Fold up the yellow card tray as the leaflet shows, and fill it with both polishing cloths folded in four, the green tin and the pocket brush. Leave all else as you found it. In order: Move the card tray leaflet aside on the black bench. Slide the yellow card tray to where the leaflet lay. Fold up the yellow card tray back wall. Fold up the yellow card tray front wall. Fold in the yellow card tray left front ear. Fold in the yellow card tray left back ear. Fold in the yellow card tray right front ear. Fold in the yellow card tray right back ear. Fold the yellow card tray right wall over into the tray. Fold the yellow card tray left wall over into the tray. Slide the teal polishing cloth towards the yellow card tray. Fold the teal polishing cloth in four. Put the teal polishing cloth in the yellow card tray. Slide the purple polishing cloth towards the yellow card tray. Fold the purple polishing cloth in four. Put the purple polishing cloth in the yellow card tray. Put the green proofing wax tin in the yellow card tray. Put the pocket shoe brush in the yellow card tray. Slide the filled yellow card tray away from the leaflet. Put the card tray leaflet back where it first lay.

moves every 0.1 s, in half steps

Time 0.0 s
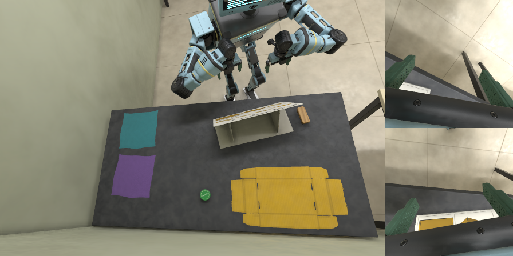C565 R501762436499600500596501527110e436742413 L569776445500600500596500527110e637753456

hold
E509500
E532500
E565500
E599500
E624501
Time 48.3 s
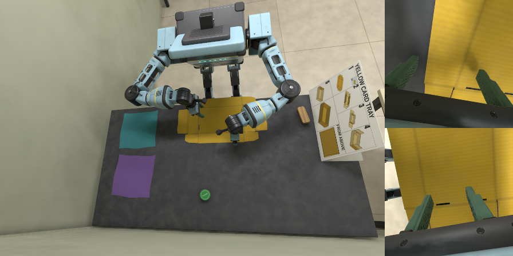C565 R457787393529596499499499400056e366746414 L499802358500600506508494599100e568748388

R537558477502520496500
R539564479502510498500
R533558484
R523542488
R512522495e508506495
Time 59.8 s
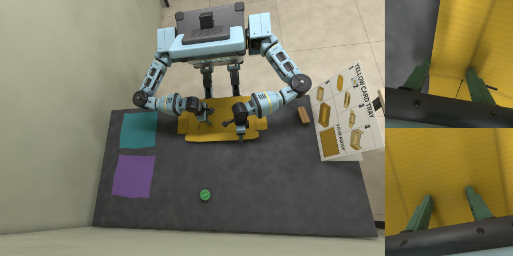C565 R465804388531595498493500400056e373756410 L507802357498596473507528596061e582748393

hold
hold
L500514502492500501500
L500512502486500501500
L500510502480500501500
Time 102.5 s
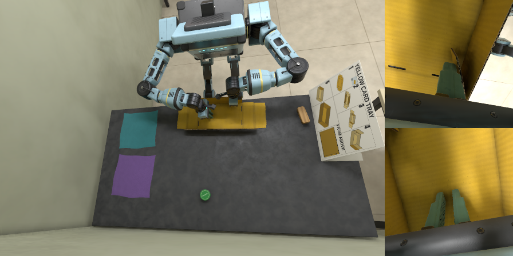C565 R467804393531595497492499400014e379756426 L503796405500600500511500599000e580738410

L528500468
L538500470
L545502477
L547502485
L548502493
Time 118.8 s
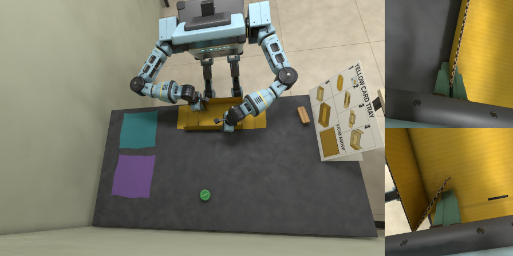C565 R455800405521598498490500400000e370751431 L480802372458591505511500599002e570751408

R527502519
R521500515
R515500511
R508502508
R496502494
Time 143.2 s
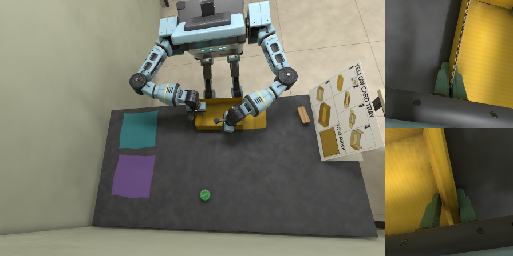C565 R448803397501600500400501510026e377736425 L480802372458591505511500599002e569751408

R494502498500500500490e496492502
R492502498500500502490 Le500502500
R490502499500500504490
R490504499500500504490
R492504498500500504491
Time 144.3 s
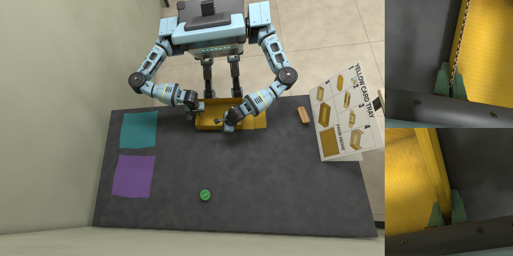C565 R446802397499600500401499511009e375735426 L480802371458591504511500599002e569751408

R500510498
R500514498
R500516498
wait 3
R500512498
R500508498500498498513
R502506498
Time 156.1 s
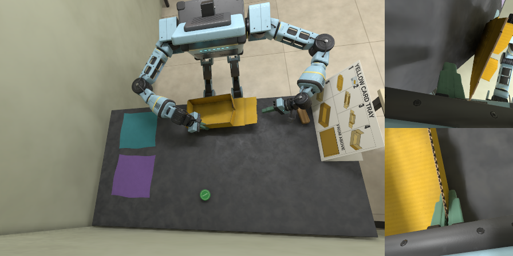C565 R461796371561579494489500401002e373752429 L541794388414550510450414505000e622752451

hold
hold
hold
L488506503500500504500
L474512503500500508500
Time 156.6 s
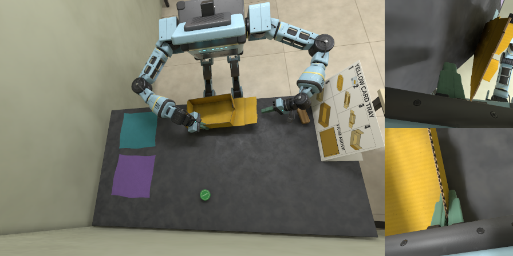C565 R461796371561579494489500401002e373752429 L539795389413549510452413505000e621752450

L460514504
L454512505
L450508505
L452506505e489504483
L456504504e491500484
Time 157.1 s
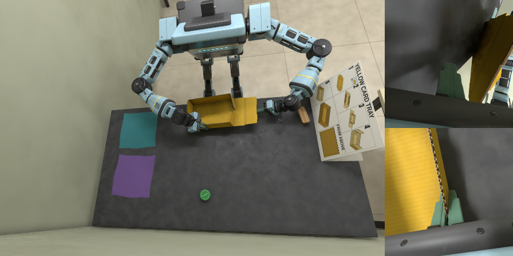C565 R461796371561579494489500401002e373752429 L527798390412547510453412505000e618755446

L466500504
R502504500500500502500 L478500503
R502506500500500506500 L490500501
R502510500501500510500 L494500500
R504512500501500512500 L494500500
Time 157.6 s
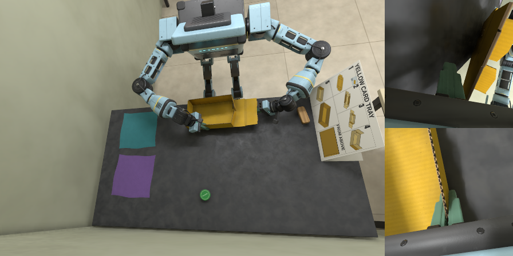C565 R461798371556582494489500401002e374751428 L522798390412547510453412505000e617755444

R506516500503500514500
R504518500503500516500 L496500500
R502518500501500516500 L496500500
R502516500501500514500 L494498500
R500514500501500512500
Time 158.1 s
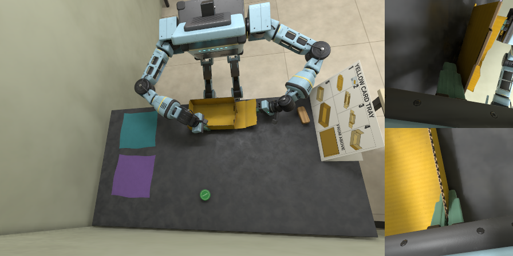C565 R462801371547588496489501401002e378749425 L521798391412547510453412505000e617756444

R500514500499500512500 L496498500
R500516500
R500518500496500508500 L496498500
R500522500
R500524500 L496496500
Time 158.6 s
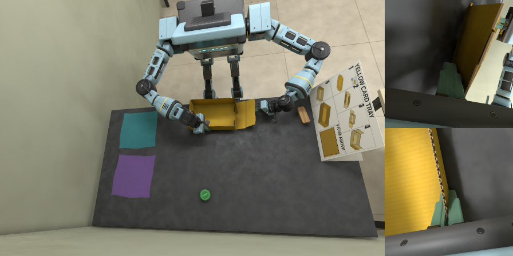C565 R463803371543590499490503401002e381749423 L520798391413547510453412505000e616756443

L492496500
R498522500 L488496501
L484494501
L476494501
L476498501
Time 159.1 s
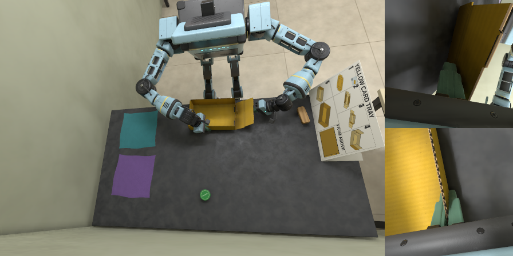C565 R463803371542591496489500401002e381749424 L517796391412547510453412505000e616756442

L476498501
L474496501
L474494501
L474494501
L472498502
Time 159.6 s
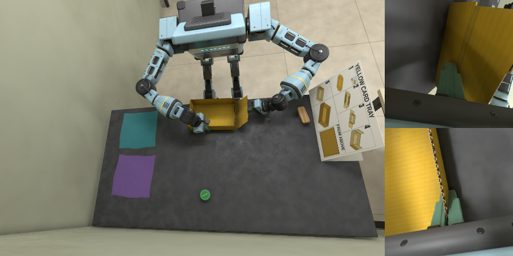C565 R463803371542591496489500401002e380749424 L511794392412547510453412505000e614756440

L472498502
L474498501
L476500501
L480502501
L488504501
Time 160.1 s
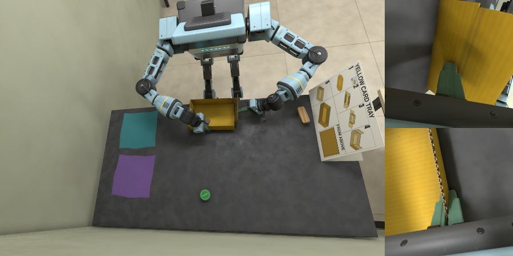C565 R463803371542591496489500401002e380749424 L506793392412547510453412505000e612756437

hold
hold
L494504498
L488502499500500500518
L490498499
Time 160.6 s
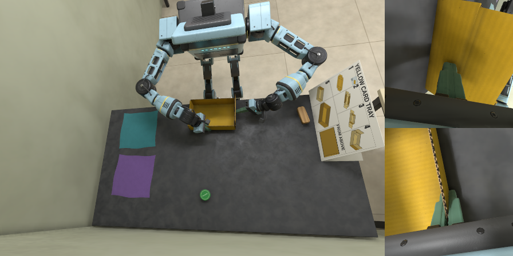C565 R463803371542591496489500401002e380749424 L504793393412547510453412505006e611756436

L494492498500500500538
L494480498
L488472499500500502530
L478470499500500500500
L468470500500502498500
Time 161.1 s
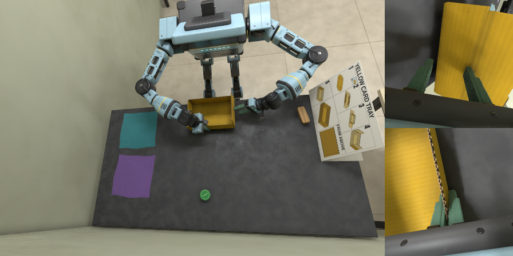C565 R462801371546589499492504400003e380749424 L505790393414549510451413505053e611755436

L464478500500502494500
L462486498497500488500
L462490498497500478500e474460461
L462492498496500470500
L462496498496500466500
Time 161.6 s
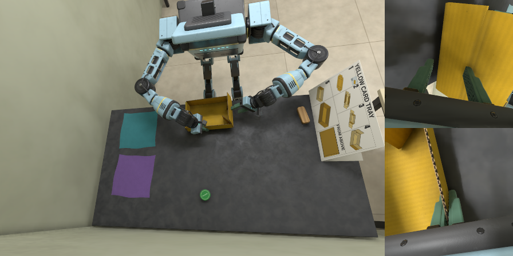C565 R459801371544590499493503400003e379749425 L502789393426567509433426507052e608746430

L460498498494500466500
L460500496494500466500
L460502494494500466504
L461506492494498466504
L463508490494498468500
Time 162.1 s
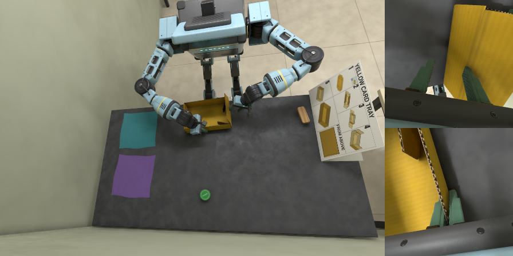C565 R457803370539592498491501400004e379748424 L501791394455589507411455510049e598735420

L463510490494500472500
L465510488493498474495
L465512488493498476500e434470466
L473524489495498476500
L473532489495498480500
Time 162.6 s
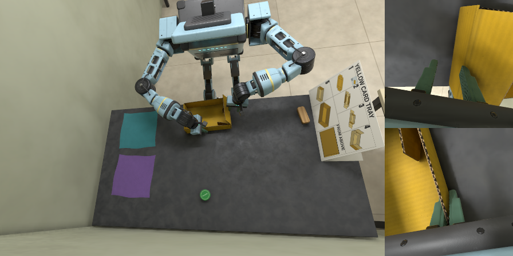C565 R457803370539592498491501400004e380748424 L501791394481598503403481511039e585726413

L475540489495498484497
L477546489497498486500
L485552489499498486500
L485558491499498486500
L487564491499498484500
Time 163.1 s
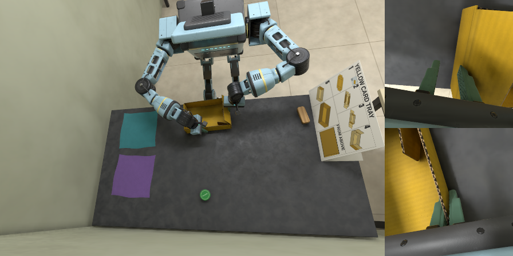C565 R457803370539592498491501400004e380748424 L500791394492600500401492511032e579723411

R500504494500500500500 L500504494502500502500
L502502494502502506503
L496502496500502502497
hold
hold
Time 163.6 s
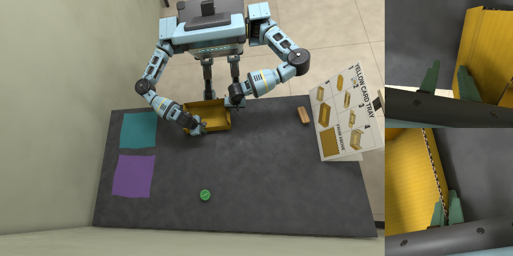C565 R456803369539592499494502400003e380748424 L501792393491600501401491511031e580723411

R500504494500504500500 L498500502500498504500
R494504492500500500500 L502500504500492506500
R485504491500498500500 L504500508500490506500
R481504491500498500500 L506500508500490506505
R481504491500496500500 L512502501501494514500
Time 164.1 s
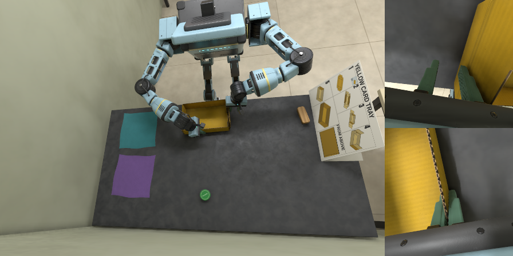C565 R453803367539592500497502400002e379748424 L502791394486599500401486503037e583724412

R484504493500494500500 L520500499501498524503
R490504495 L524498499502500530500
L522496499502500532506
L518496497502500532500
L514494497500500532506
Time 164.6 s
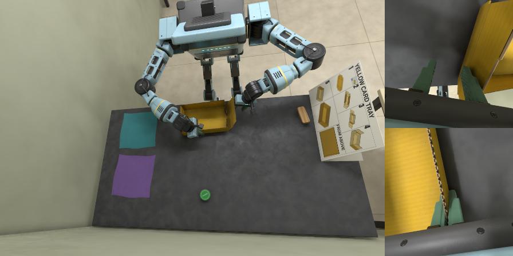C565 R452803367539592501500502400002e379748424 L507791394462593501407462503043e599731421

L512492499500502534500
L510492499502502534505e546524541
L506492500502500530500
L500490498502498528500
L494490500500500528500
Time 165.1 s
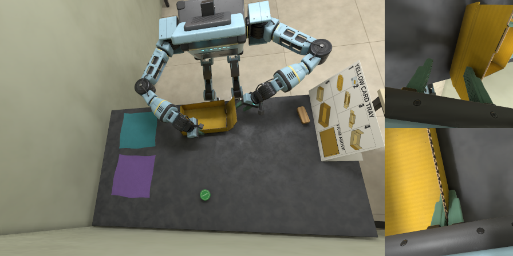C565 R452803367539592501500502400002e379748424 L509788394435576502424435502054e610737431

L492492500499500526500
L494494500501500516500
L498498498500500506505
L498500498
L500502500500500500497
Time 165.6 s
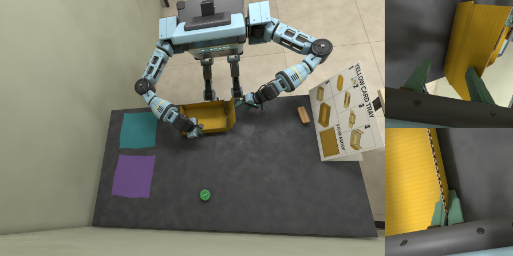C565 R452803367539592501500502400002e379748424 L508786394428569502431428503059e612741434

hold
hold
hold
R500508500 L494500498502498500500
R500514500 L486498499502496500500
R500518500 L480498495
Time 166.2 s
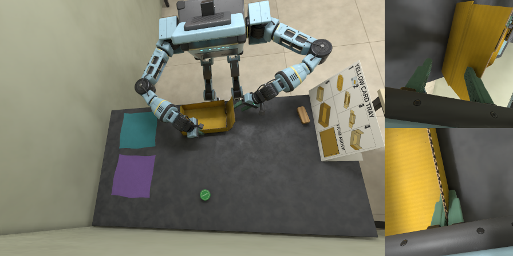C565 R452803367539592501500501400002e379748424 L506786394428569501431428501056e611741433

R500522500 L478500493
R500524500 L473500491500500502500
L469500490
L467500490500498504500
L465500492500500504500
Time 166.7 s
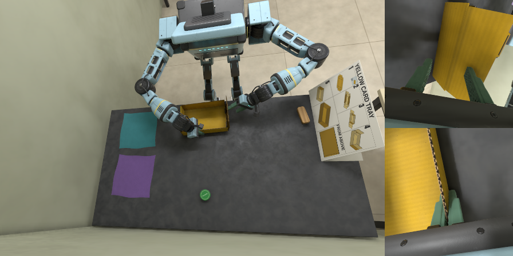C565 R452803367539592501500501400002e379748424 L498786393426567501433426501056e607741429

L468502494
L468504494500500502500
L470504496e479494481
L472506498
L474506497
